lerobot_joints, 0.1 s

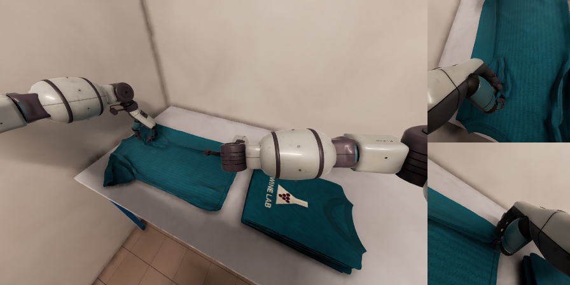R joints 111 31 -105 119 -158 95 -70, 709 -33 43, 28 -8 -96, 92 -26 30, 25, tips 22 35 153, 30 81 155, 6 81 155. L joints 119 60 -102 78 105 -68 -56, 755 478 44, -13 35 -93, -31 88 37, 26, tips 22 -35 153, 30 -81 155, 6 -81 154. Torso joints 404. Base. Head 9 43. Camera 229 12 560, 72 11 -68, 15 -99 0
{"right_j1.pos": 111.2, "right_j2.pos": 31.5, "right_j3.pos": -105.0, "right_j4.pos": 118.5, "right_j5.pos": -157.6, "right_j6.pos": 94.7, "right_j7.pos": -69.8, "right_grip.pos": 21, "right_thumb_x.pos": 21.5, "right_thumb_y.pos": 35.1, "right_thumb_z.pos": 153.2, "right_index_x.pos": 30.1, "right_index_y.pos": 81.0, "right_index_z.pos": 154.7, "right_middle_x.pos": 5.8, "right_middle_y.pos": 80.8, "right_middle_z.pos": 154.6, "left_j1.pos": 118.7, "left_j2.pos": 60.0, "left_j3.pos": -102.2, "left_j4.pos": 78.3, "left_j5.pos": 105.2, "left_j6.pos": -68.4, "left_j7.pos": -56.4, "left_grip.pos": 22, "left_thumb_x.pos": 21.7, "left_thumb_y.pos": -34.8, "left_thumb_z.pos": 152.8, "left_index_x.pos": 29.7, "left_index_y.pos": -80.8, "left_index_z.pos": 154.6, "left_middle_x.pos": 6.0, "left_middle_y.pos": -81.0, "left_middle_z.pos": 154.1, "t1.pos": 403.8, "forward.pos": 0.0, "left.pos": 0.0, "turn_left.pos": 0.0, "pan.pos": 8.5, "tilt.pos": 43.0}

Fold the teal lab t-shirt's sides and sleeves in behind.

{"right_j1.pos": 111.4, "right_j2.pos": 31.8, "right_j3.pos": -104.2, "right_j4.pos": 118.5, "right_j5.pos": -155.7, "right_j6.pos": 94.1, "right_j7.pos": -70.5, "right_grip.pos": 21, "right_thumb_x.pos": 21.4, "right_thumb_y.pos": 34.6, "right_thumb_z.pos": 153.4, "right_index_x.pos": 29.9, "right_index_y.pos": 81.3, "right_index_z.pos": 155.1, "right_middle_x.pos": 5.8, "right_middle_y.pos": 80.5, "right_middle_z.pos": 154.5, "left_j1.pos": 118.7, "left_j2.pos": 60.4, "left_j3.pos": -101.9, "left_j4.pos": 78.3, "left_j5.pos": 105.8, "left_j6.pos": -68.4, "left_j7.pos": -56.0, "left_grip.pos": 22, "left_thumb_x.pos": 21.6, "left_thumb_y.pos": -35.0, "left_thumb_z.pos": 152.8, "left_index_x.pos": 29.7, "left_index_y.pos": -80.7, "left_index_z.pos": 154.6, "left_middle_x.pos": 6.1, "left_middle_y.pos": -81.6, "left_middle_z.pos": 154.3, "t1.pos": 403.9, "forward.pos": 0.0, "left.pos": 0.0, "turn_left.pos": 0.0, "pan.pos": 8.5, "tilt.pos": 43.1}
